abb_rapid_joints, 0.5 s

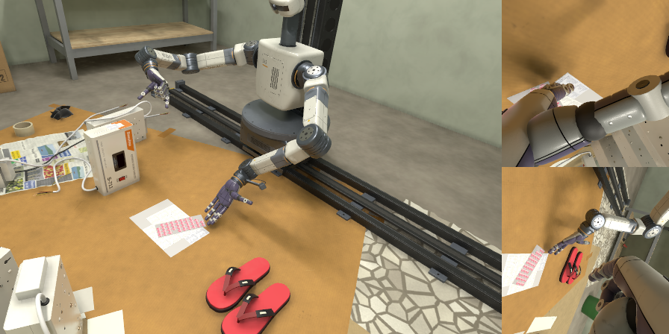R joints 69 40 -52 79 113 -76 -134, 641 -133 389, 63 55 -55, -75 63 -23, 72, tips 15 -12 123, 15 105 124, 6 44 74, -10 40 66, -22 39 59. L joints 64 48 -115 98 -19 -66 -53, 604 311 135, 95 22 23, -24 -2 97, 96, tips 123 -4 33, 24 -136 105, 4 -154 102, -18 -145 97, -39 -123 85. Torso joints 18. Base. Camera 1101 1173 962, -51 -66 -55, -82 57 7
T_ROB_R: MoveAbsJ [68.7,40.2,-51.8,79.1,113.2,-76.3,-133.6], vmax, fine, tool0;
T_ROB_R: g_MoveTo 71.6;
T_ROB_R: Set_thumb [15.3,-12.2,123.0];
T_ROB_R: Set_index [15.3,105.1,123.6];
T_ROB_R: Set_middle [6.1,43.8,74.1];
T_ROB_R: Set_ring [-9.6,40.0,65.9];
T_ROB_R: Set_little [-21.5,39.2,59.4];
T_ROB_L: MoveAbsJ [63.6,47.6,-115.4,97.9,-18.8,-66.0,-53.4], vmax, fine, tool0;
T_ROB_L: g_MoveTo 96.0;
T_ROB_L: Set_thumb [122.7,-4.0,33.2];
T_ROB_L: Set_index [24.0,-136.5,105.0];
T_ROB_L: Set_middle [4.1,-153.5,101.6];
T_ROB_L: Set_ring [-17.8,-145.0,97.3];
T_ROB_L: Set_little [-39.2,-123.4,84.7];
Set_torso [17.6];
Set_base [0.0,0.0,0.0];

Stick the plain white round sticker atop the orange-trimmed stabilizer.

T_ROB_R: g_MoveTo 71.5;
T_ROB_R: Set_thumb [15.1,-12.5,122.9];
T_ROB_R: Set_middle [6.1,43.8,74.2];
T_ROB_R: Set_ring [-9.7,40.2,65.6];
T_ROB_R: Set_little [-21.4,39.2,59.4];
T_ROB_L: MoveAbsJ [62.3,51.4,-115.3,99.8,-20.2,-67.7,-51.9], vmax, fine, tool0;
T_ROB_L: Set_thumb [123.1,-3.9,32.8];
T_ROB_L: Set_index [24.2,-137.3,104.2];
T_ROB_L: Set_middle [4.3,-153.2,102.0];
T_ROB_L: Set_ring [-17.9,-144.9,97.4];
Set_base [0.0,0.0,-2.8];
